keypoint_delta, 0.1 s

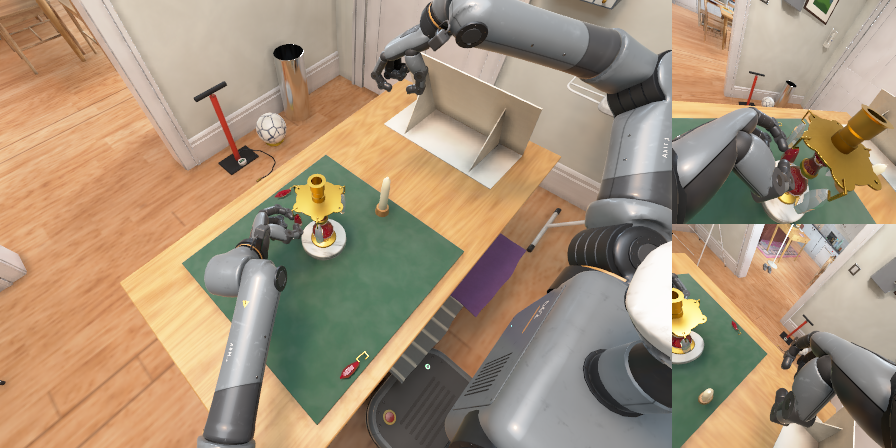R 123 421 601, 11 99 -4, -81 11 57, 16, tips 17 23 107, 26 69 109, 6 44 74, -13 40 66. L -111 613 396, 74 51 43, 58 -16 -80, 3, tips 17 -31 108, 25 -57 109, 6 -44 69, -13 -41 61. Camera 762, -3 84 54, 100 3 0

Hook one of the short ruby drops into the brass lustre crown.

R500500500504499497497500502t500500500i500500499m500500500r500500500 L497500504502501496508500490t501497499i500502499m500500501r500500500
